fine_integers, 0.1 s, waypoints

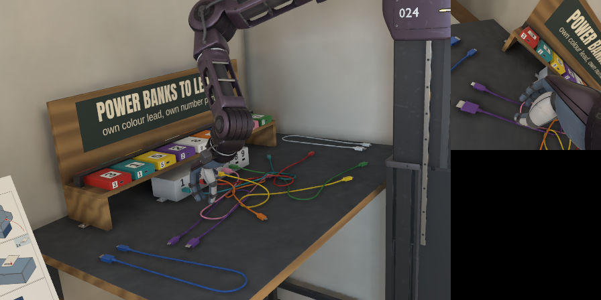R 295 -414 918, -1 0 -100, -17 -99 0, 22, tips 13 22 105, 20 57 105, 5 57 105, -9 34 55, -19 33 49. Base. Camera 1058 238 1322, -76 -58 -29, -59 81 -9
29550,-41439,91808,31275,-2663,-117,2219,1276,2208,10492,1992,5711,10527,533,5663,10516,-870,3353,5506,-1852,3342,4926,0,0,0

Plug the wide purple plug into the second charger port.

32491,-40601,91756,31438,-64,-2,2231,1265,2218,10493,2004,5747,10539,536,5673,10543,-875,3354,5509,-1834,3355,4889,15,35,1
